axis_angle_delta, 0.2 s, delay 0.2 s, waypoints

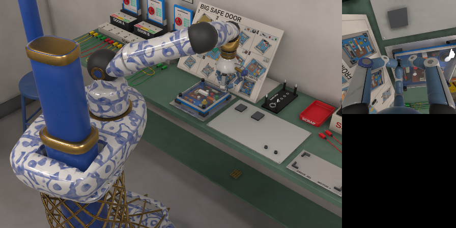R 444 -298 51, 0 0 -100, -54 84 0, 8, tips 0 -12 132, 10 6 133, -10 6 133. Base. Camera -971 -740 1061, 71 35 -61, 43 -90 -2

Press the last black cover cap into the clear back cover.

position: 0.0 0.0 -0.8; rotation: -0.82 0.55 -0.16 0.3; gripper: 0.0; thumb: 0.0 0.9 -0.6; index: -1.3 -0.7 -1.0; middle: 1.3 -0.7 -1.1
base: 0.0 0.0 0.0
